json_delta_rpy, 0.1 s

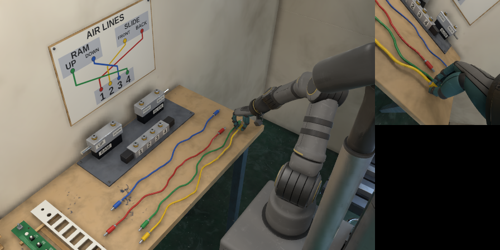R 402 -280 883, 1 -1 -100, 100 5 1, 8, tips 13 28 104, 17 49 106, 4 49 105. Base. Camera -116 695 1900, 46 -57 -68, -78 -62 0

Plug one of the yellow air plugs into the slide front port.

{"arm": {"position": {"x": 16.2, "y": 6.7, "z": 12.4}, "rotation": {"roll": 4.7, "pitch": -1.5, "yaw": -1.9}, "grip": 0.00}}
